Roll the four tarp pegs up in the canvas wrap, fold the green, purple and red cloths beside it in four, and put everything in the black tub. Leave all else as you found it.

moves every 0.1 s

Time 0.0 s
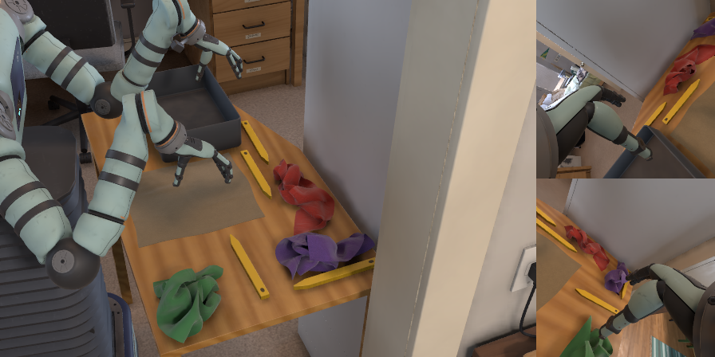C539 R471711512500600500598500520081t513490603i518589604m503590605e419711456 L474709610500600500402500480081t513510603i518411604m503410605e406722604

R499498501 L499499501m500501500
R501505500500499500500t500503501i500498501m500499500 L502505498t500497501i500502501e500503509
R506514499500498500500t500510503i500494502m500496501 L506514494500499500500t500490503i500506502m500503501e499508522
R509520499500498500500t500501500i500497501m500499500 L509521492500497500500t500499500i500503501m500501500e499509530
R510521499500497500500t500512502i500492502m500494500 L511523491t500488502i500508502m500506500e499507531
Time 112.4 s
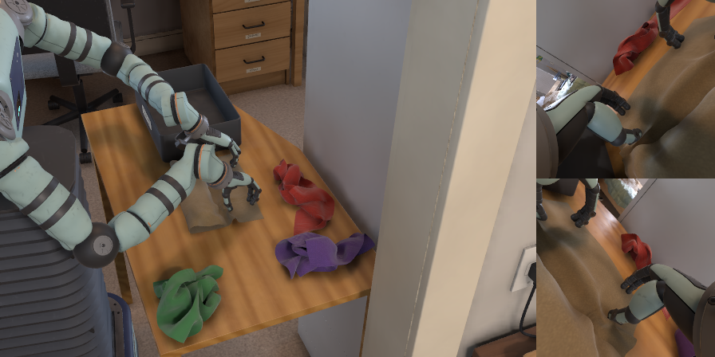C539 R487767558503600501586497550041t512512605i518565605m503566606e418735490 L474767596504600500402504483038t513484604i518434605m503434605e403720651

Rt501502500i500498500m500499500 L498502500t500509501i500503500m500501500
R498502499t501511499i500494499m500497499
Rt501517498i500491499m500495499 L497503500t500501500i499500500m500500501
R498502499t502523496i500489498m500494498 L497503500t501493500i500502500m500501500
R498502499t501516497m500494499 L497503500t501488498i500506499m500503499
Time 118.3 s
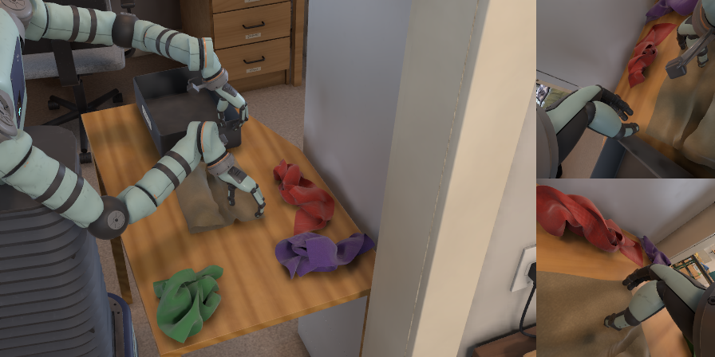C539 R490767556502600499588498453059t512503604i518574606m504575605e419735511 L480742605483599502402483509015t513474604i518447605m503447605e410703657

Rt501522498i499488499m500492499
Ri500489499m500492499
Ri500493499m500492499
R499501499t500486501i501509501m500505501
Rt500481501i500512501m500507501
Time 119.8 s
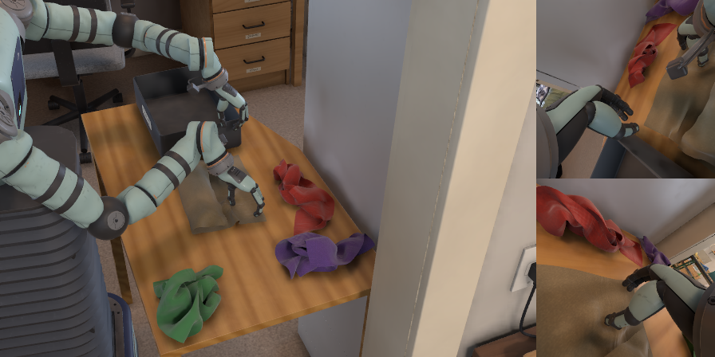C539 R490767556502600499588498453054t513505605i518572605m503572605e419735511 L480742605483599502402483509015t513474604i518447605m503447605e410702657

hold
R500500499
R501502499t500503500i500498500m500499500
Rt500510500i500494500m500497500
Rt500501500i501500500m500499500
Rt501509500i500496500m500497500
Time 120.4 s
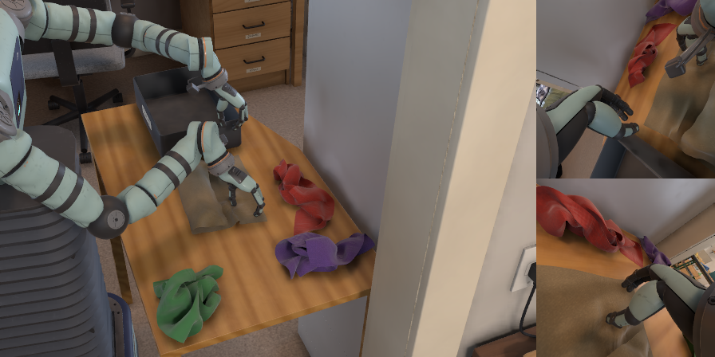C539 R491767556502600499588498453051t512506605i518570605m504570605e420735511 L479742605483599502402483509015t513474604i518447605m503447605e410703657

Rt501516499i500491499m500494499
Rt502521498i499487499m500492499
Rt502520497i500489498m500492499
Rt500494500i500507500m500503500
Rt500486501m500505501
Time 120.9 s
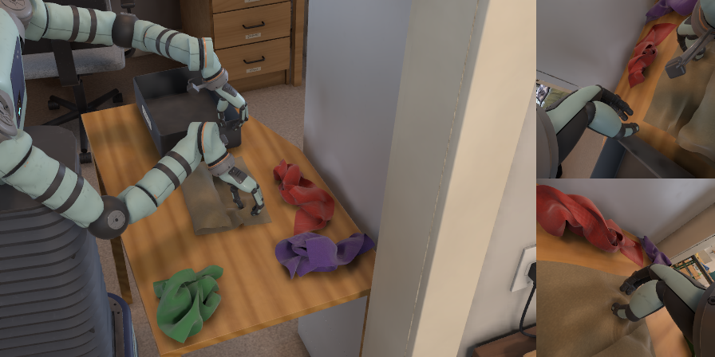C539 R491767556502600499588498453025t513523603i518559604m504563604e420735511 L480742605483599502402483509015t513474604i518447605m503447605e410703657

Rt500483501i500509501
R498501499500500500500t500485501
Rt500488500
R499498500t500491500m500501500
hold
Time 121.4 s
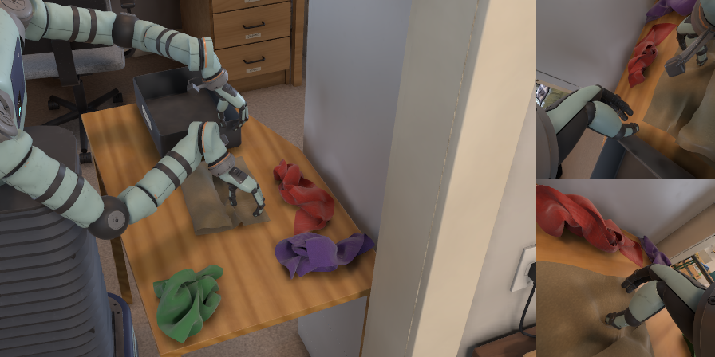C539 R491767555502600499588498453050t513505604i518568605m504568605e420735511 L480742605483599502402483509015t513474604i518447605m503447605e410703657

Rt500500501
Rt500505500
Rt500507500
Rt500507500
Rt500504500
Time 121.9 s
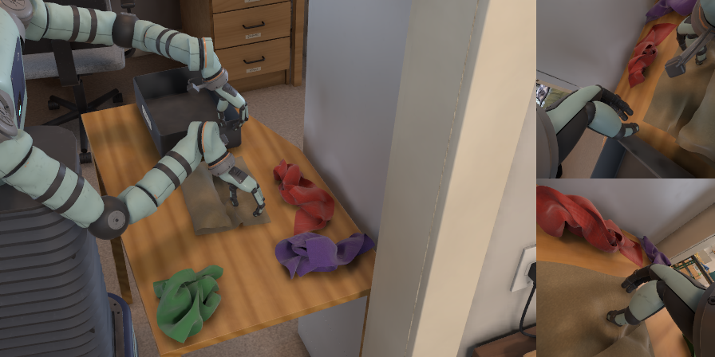C539 R491767555502600499588498453045t513511604i518568605m504568605e420735511 L480742605483599502402483509015t513474604i518447605m503447605e410702657

Rt500501500
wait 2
R499500500
R498502500t500502500i500499500m500499500
Rt500504500i500497500
R498502499t501509500i500494500m500497500
Rt501513498i500491499m500495499
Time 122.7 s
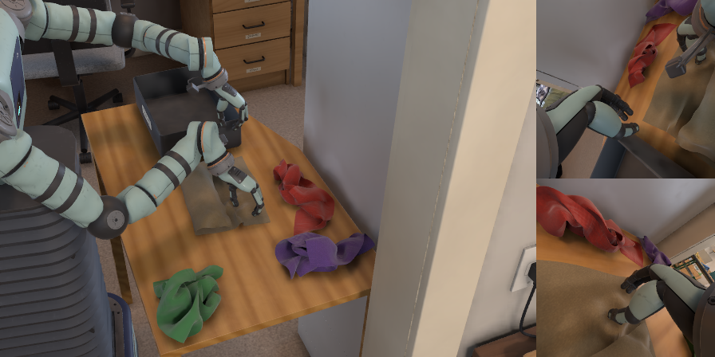C539 R490767556502600499588498453038t513514604i518564605m504566605e420735511 L479742605483599502402483509015t513474604i518447605m503447605e410703657

R499502499t501518497i500490498m500493499
Rt501513498
Rt500505500i500497500m500496500
R498500500t500500501
R497500500t499497501i500501501
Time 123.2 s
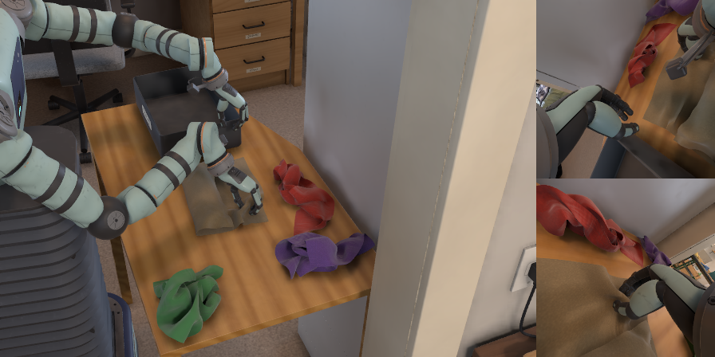C539 R490767556502600499588498453017t514528603i518556604m504559604e419735511 L480742605483599502402483509015t513474604i518447605m503447605e410703657

R497501500t499493501i500504501m500501501
Rt499490502i500506501m500503501
Rt499490502
Rt500490502i500505501m500503501
Rt500490501
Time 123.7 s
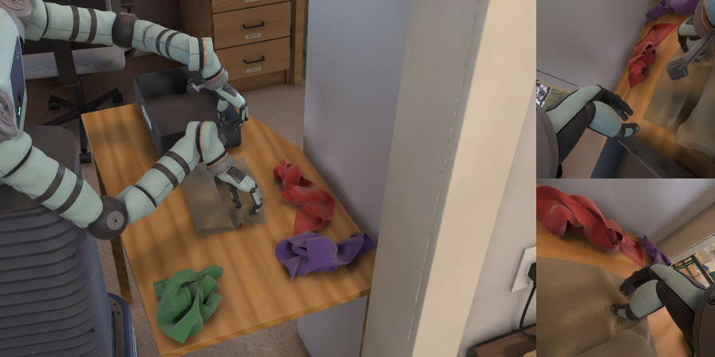C539 R490767556502600499588498453027t513522604i518562605m504562605e419735511 L480742605483599502402483509015t513474604i518447605m503447605e410703657

Rt500489501i500503500
Rt499490501i500502500
Rt499491501
Rt499491501i500499500
Rm500501500
R498502500i500498500
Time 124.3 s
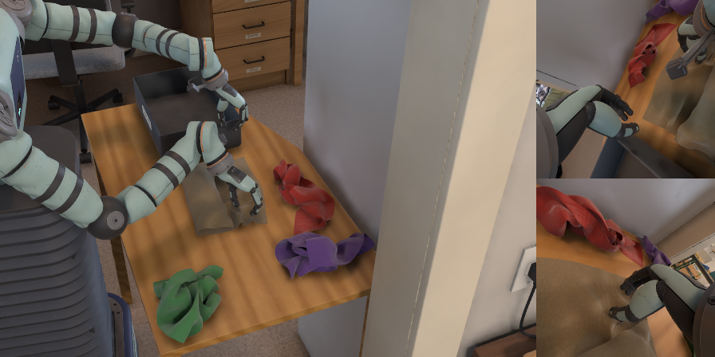C539 R490767556502600499588498453035t512516605i518563606m504563605e419735511 L480742605483599502402483509015t513474604i518447605m503447605e410703657

hold
Rm500499500
Rt500494500
Rt500495500
hold
Rt500496500
Rt500497500i500498500m500499500
Rt501500500
R499500499500500500500t501509499i500494499m500497499
R499500499500500501500t502517497i500489497m500494498
Rt502521495i500487496m500493498
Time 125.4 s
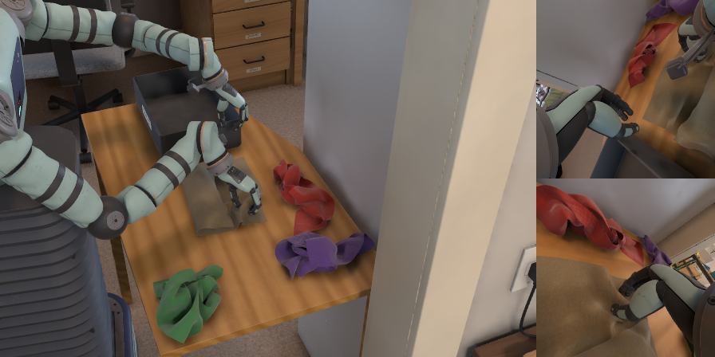C539 R490767556501600499588499453018t514525603i518553604m504558604e419736511 L480742605483599502402483509015t513474604i518447605m503447605e410703657

Rt501517495i500490497m500493498
Rt500509498i500494499m500495500
Rt500503500m500496500
Rt500501501
Rt500500501i500498501m500498501
Rt500498501i500499501
Rm500498501
Rt499498501
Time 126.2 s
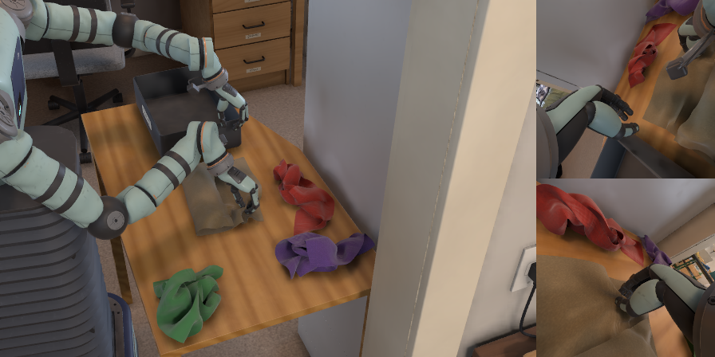C539 R490767556501600499588499453002t514534602i518546604m504550604e419735511 L480742605483599502402483509015t513474604i518447605m503447605e410702657

Rt500501500i500498500m500498500
Rt500502500
Rt500506498i500495498m500497499
Rt501510496i499493497m500496498
Rt501512495i499492496m500496498
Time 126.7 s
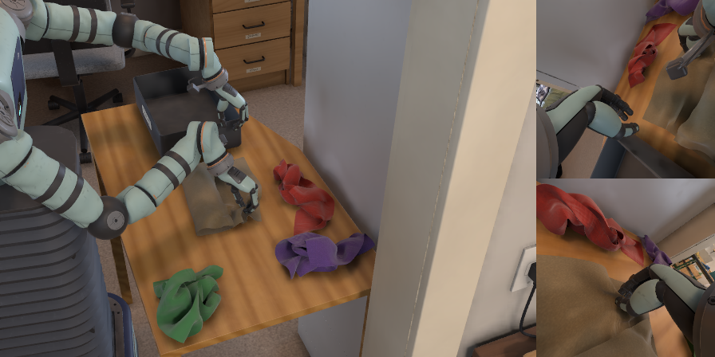C539 R490767556501600499588499453000t514534602i518545604m504546603e419735511 L480742605483599502402483509015t513474604i518447605m503447605e410703657

Rt501512495i499491497m500497499
hold
Rt502512495
Rt502513495i500490496m500497499
hold
Rt502514495
Ri498490496m500497499
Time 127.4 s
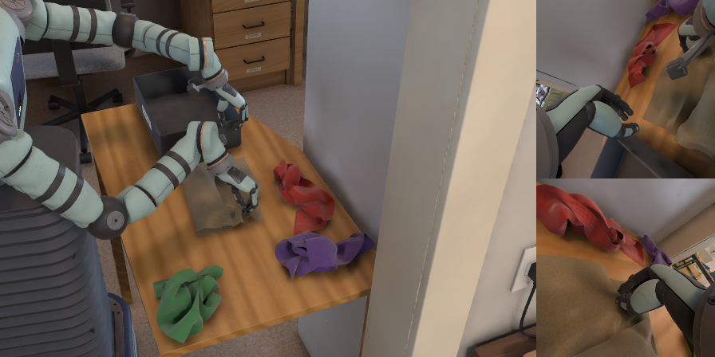C539 R490767556501600499588499453000t513536603i518545605m503544603e419735511 L480742605483599502402483509015t513474604i518447605m503447605e410703657

hold
Rt502514494i498489495m501496499
Ri499488495
R499498499
R498494499m500495498
R497490499
R497489498t501515494
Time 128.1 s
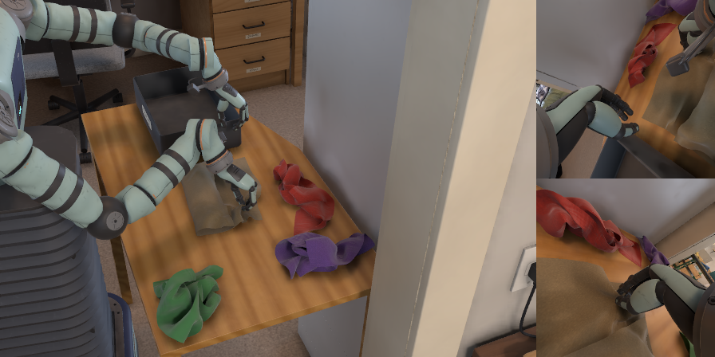C539 R489765555501600499588499453000t513535603i520544605m504544604e419736511 L480742605483599502402483509015t513474604i518447605m503447605e410703657

R497489498500498500500
R497490498500493500500e505497487
R496492498500487500500i497488495e507496479
R496492498500485500500e505497479
R496492498500485500500t502515493m500495498
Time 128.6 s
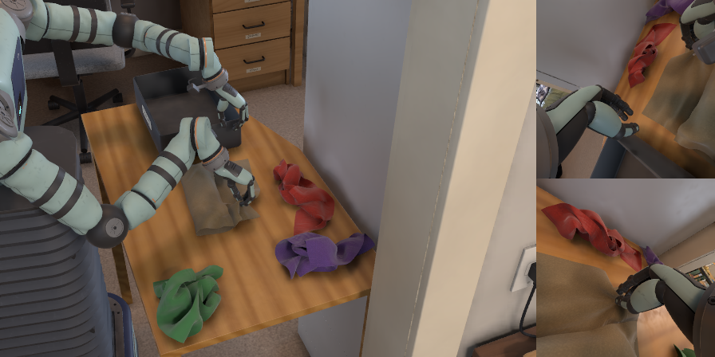C539 R488761555501600499596499471000t513536603i521543605m504544604e420735504 L480742605483599502402483509015t513474604i518447605m503447605e410703657

R496492498501485500500
R495492498501485500500t502516493
R495493497500485500500m501495497
R495493497500485501500
R495493497500485501500
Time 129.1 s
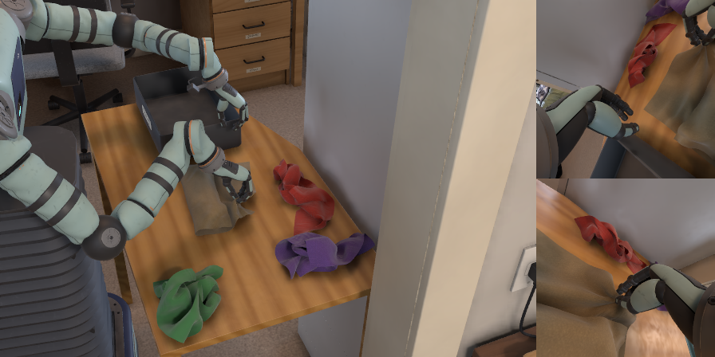C539 R486757553500600500600500499000t514536603i521543605m504543604e421734494 L480742605483599502402483509015t513474604i518447605m503447605e410703657

R495494497500485500500
R494495497500485500500e503492480
R494495497501485500500
R494495496501485500500
R494496496500485501500
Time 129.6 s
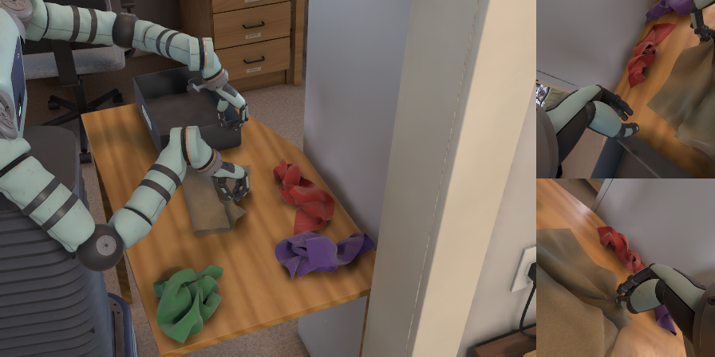C539 R483755552501600500596499528000t514536603i521543605m504544604e422730484 L480742605483599502402483509015t513474604i518447605m503447605e410703657

R494496496500485501500
R494497497500487500500
R496498498500493500500
hold
hold
hold
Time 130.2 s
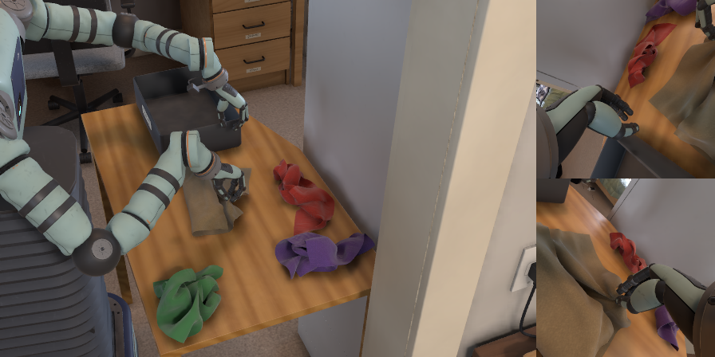C539 R481755550500600500591500542000t513536603i521543605m504544604e421728479 L480742605483599502402483509015t513474604i518447605m503447605e410703657

hold
L500503494500495498500t500502500i500498500m500498500
L500507488501489496500t500503500i500497500m500497500
L500508487501487496500t500506500i500494500m500494500
L501508487501488496500t500503500i500497500m500497500
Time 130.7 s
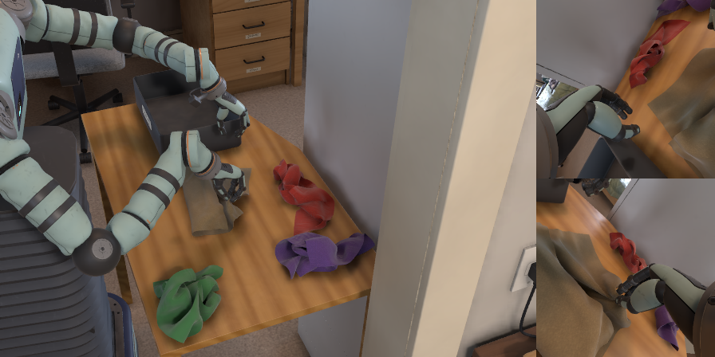C539 R481755550500600500591500542000t513536603i521543605m504544604e421728479 L481745600487599500401487494023t513478604i518443605m503443605e411705654

L501510488501488496500t500507500i500493500m500493500
L500510489501487495500t500502500i500498500m500498500
L500510490501487495500t500507500i500493500m500493500
L500510490501488496500t500503500i500498500m500498500
L500510491501488496500t500507500i500493500m500493500
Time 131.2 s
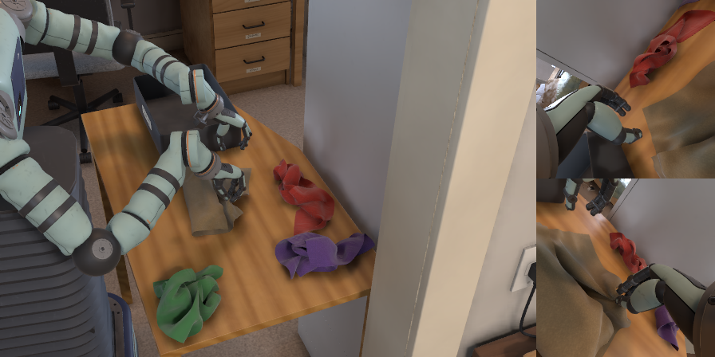C539 R481755550500600500591500542000t513536603i521543605m504544604e421728479 L482751595494600500404495473035t512484604i518436605m503436605e413709646

L499510492501488496500t500502500i500498500m500498500
L499511493501488495500t500507500i500494500m500494500
L500511494501488496500t500507500i500494500m500494500
L500511495500493498500
L500512495500498499500i500497500
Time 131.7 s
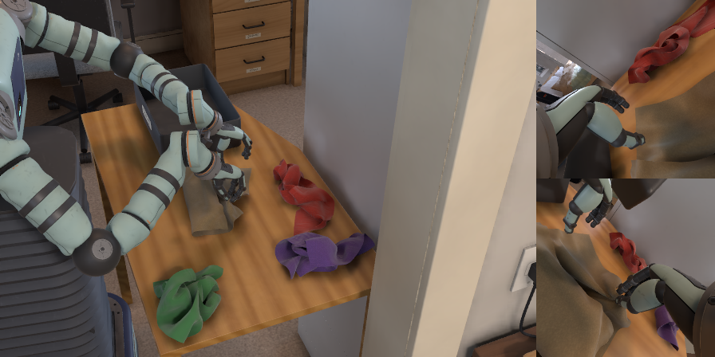C539 R481755550500600500591500542000t513536603i521543605m504544604e421728479 L482759591501600501412501453052t512493604i518428605m503428605e413714638

L500513496
L500513497
L500512497
L500510498
L499507500
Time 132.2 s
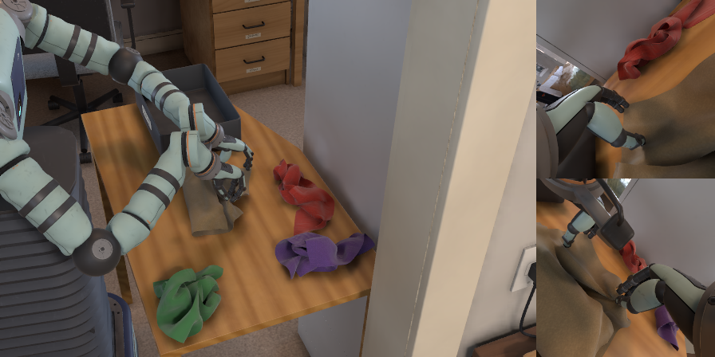C539 R481755550500600500591500542000t513536603i521543605m504544604e421728479 L483765589501600501412501453053t512494604i518428605m503428605e412716634

L499504500
L499502500
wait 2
Lt501499500i500501500
Lt501495500i500503500m500502500
Lt501490500i500506500m500503500
Lt501489500i500506500m500504500
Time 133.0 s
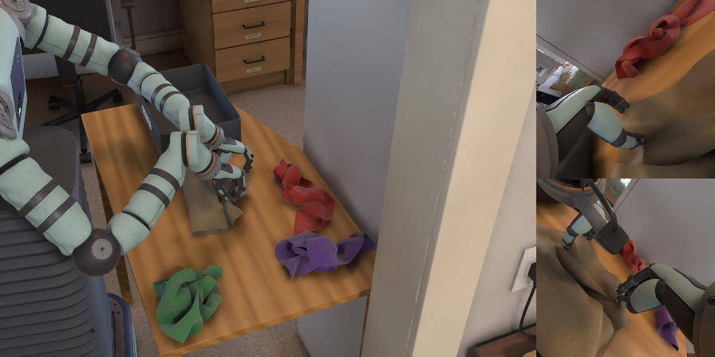C539 R481755550500600500591500542000t513536603i521543605m504544604e421728479 L483767589501600501411501454049t512491604i518431605m503429605e412716634

Lt501489499i500506499m500504499
Li500505499m500504499
Li500503500m500503500
L498499501t500499500i500500501
Lt500504501i500497501m500500501
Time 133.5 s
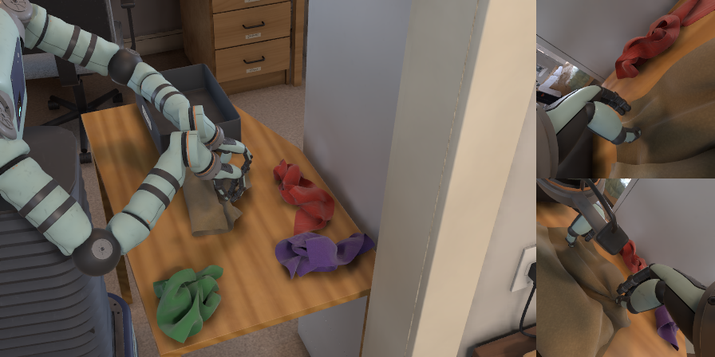C539 R481755550500600500591500542000t513536603i521543605m504544604e421728479 L483767589501600501411501454033t513482604i518437605m503434605e412716634

Lt499507501i500496500m500499500
Lt499507501
Lt499507500m500499500
Lt499506500
hold
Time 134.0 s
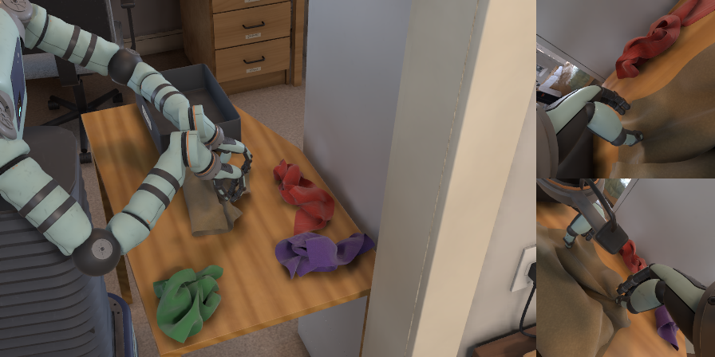C539 R481755550500600500591500542000t513536603i521543605m504544604e421728479 L483767589501600501411501454043t513488604i518433605m503433605e412716634

Lt500501500
Lt501494500i500503500m500501500
Lt501487499i500507500m500503500
Lt501481497i499511499m500505499
Lt501482496i499511498m500507499
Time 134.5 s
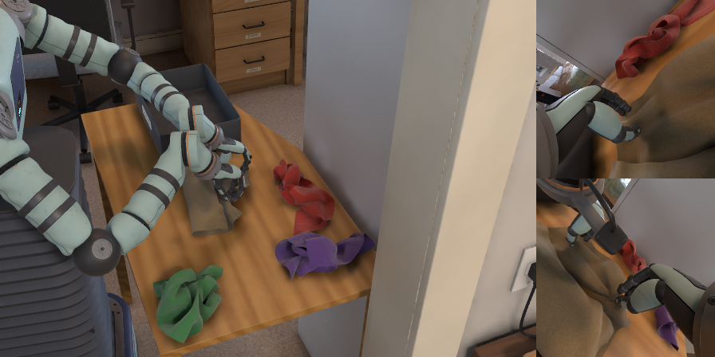C539 R481755550500600500591500542000t513536603i521543605m504544604e421728479 L483767589501600501411501454024t513476603i517441605m503437604e412716634

Lt500490498i500507499m500506499
Lt500498500i500502500m500504500
L498498500t500504502i500498501m500501501
Lt499510502i500495501m500498501
Lt499512502i500493501m500497501
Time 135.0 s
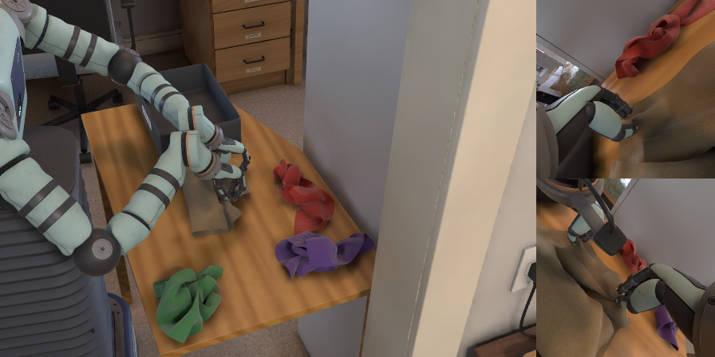C539 R481755550500600500591500542000t513536603i521543605m504544604e421728479 L483767589501600501411501453022t513476603i517442605m503440605e412716634

Lt499510502m500497501
Lt500506501i501496501m500497501
Lt500502500i501500500m500499500
L498500500t500501500i500501500
Lt500499500i500503500m500503500
L498499500t501493499i500504499
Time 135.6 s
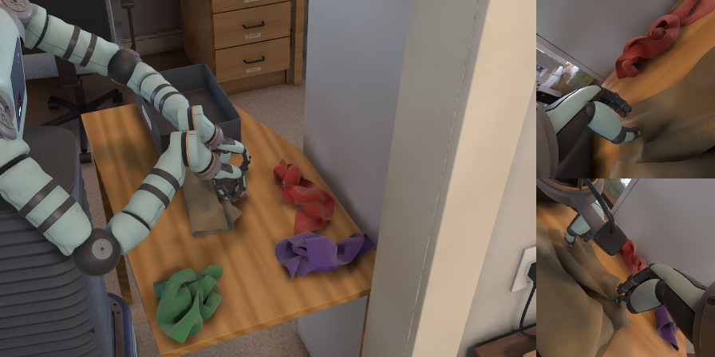C539 R481755550500600500591500542000t513536603i521543605m504544604e421728479 L483767589501600501411501453029t512481604i518440605m503440605e412716634

Lt501486497i500509498m500504499
Lt502480495i499512497m500506498
L498499500t501487496i499508498
Lt500496500i500503500
Lt499504502i500499501m500501501
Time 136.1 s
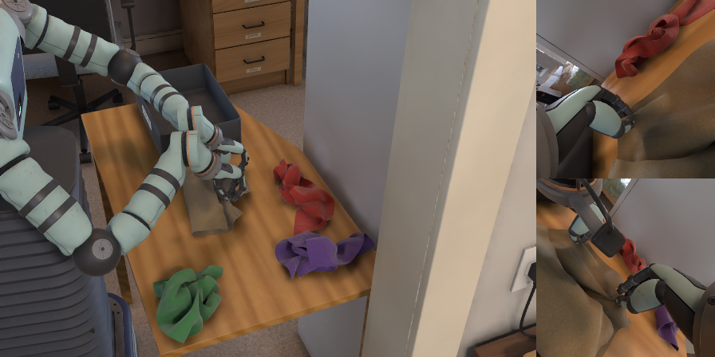C539 R481755550500600500591500542000t513536603i521543605m504544604e421728479 L482767589501600501411501453004t514464601i517451603m503446603e411717634

Lt499506503i500497502
Lt499505502
hold
Lt500503501m500501500
hold
Lt500502501
Lt500503501i500498501m500499501
Lt500505501i501497501m500498501
Lt500506500i501497500m500497500
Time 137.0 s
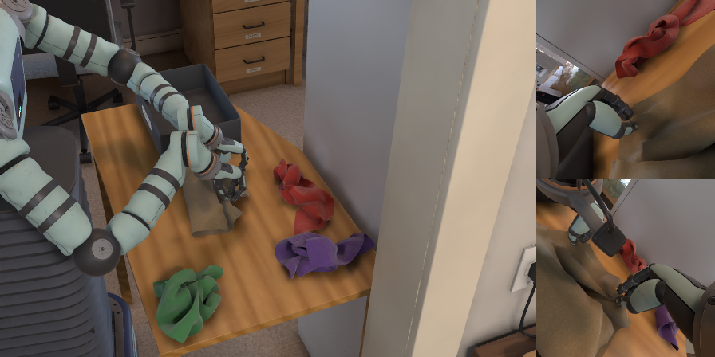C539 R481755550500600500591500542000t513536603i521543605m504544604e421728479 L482767589501600501411501454013t513472604i517447605m503446605e411716634

Lt500506500i500497500m500498500
Li500497500
Lt500501501i500501500m500502500
Lt500495499i500503499
Lt501487497i500508498m500504499
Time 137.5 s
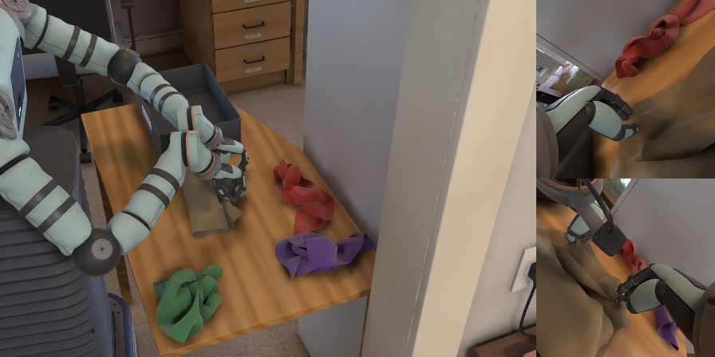C539 R481755550500600500591500542000t513536603i521543605m504544604e421728479 L482767589501600501411501454015t513474604i518447605m503446605e411716634

Lt502480493i499512496m500505498
Lm500505498
Li500507498m500504499
hold
Lt501491497i500508498m500502500
Lm500503499
Lt501490496i499509497
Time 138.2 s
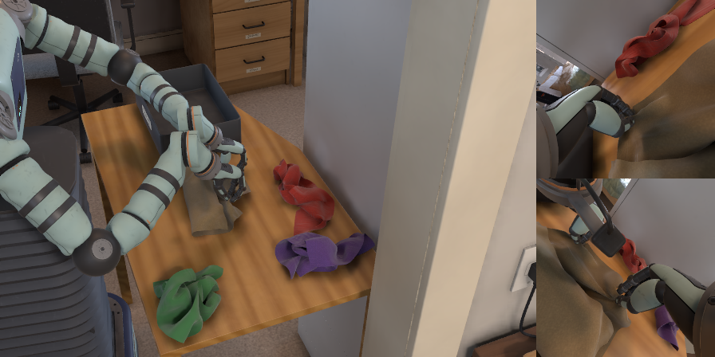C539 R481755550500600500591500542000t513536603i521543605m504544604e421728479 L482767589501600501411501454000t513463601i518452604m503452603e411717634

Lt501489496i499510496m500503499
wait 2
Lt501489495i499511496m501503499
hold
Lt502488495
Lt502488495
hold
L499498501i500512495m500503499
L497494503e501496504
L495489506
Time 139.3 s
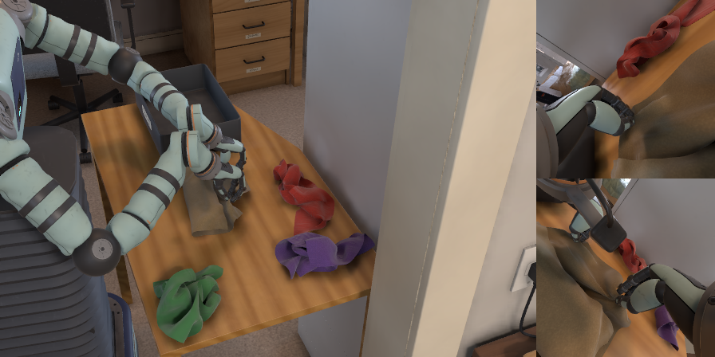C539 R482755550500600500591500542000t513536603i521543605m504544604e421728479 L482766589501600501411501454000t513463602i517452605m504454603e412716635

L494487508
L494487507m500503499
L493487506500504500500
L492488506500508500500
L490488506500510500500t502487495
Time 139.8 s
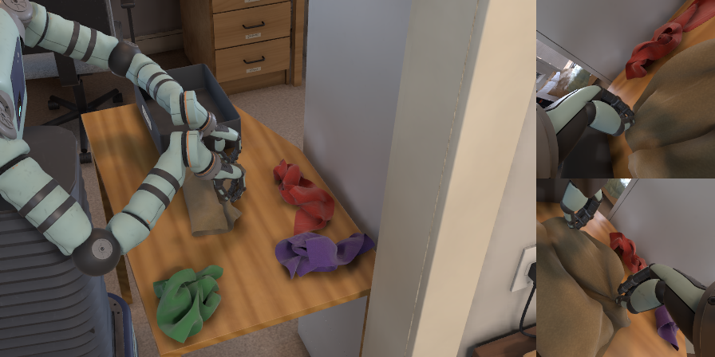C539 R481755550500600500591500542000t513536603i521543605m504544604e421728479 L478759593501600501408502461000t513463602i517452605m504454604e410715642

L489488506500510501500
L489489505500510501500
L489490504500510501500t501487494i499513495m500504499
R498498499 L489491503500510501500
R496497499 L489491501500510500500
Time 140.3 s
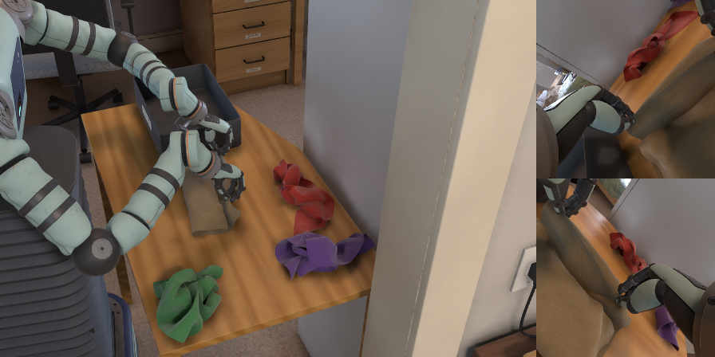C539 R481755551500600500591500542000t513536603i521543605m504544604e421728479 L473754594500600501402501479000t513463602i517452605m504455604e407713651

R494496498501499498500 L487492500501507498500i500514495e497496512
R492496497501499495500 L486494499501504496500
R489495496502500494500 L485494498502503495500t501486494m500504498
R487494496502500494500 L484494497503503494500
R487495495502500494500 L484495497502503494500t500485493i498514494
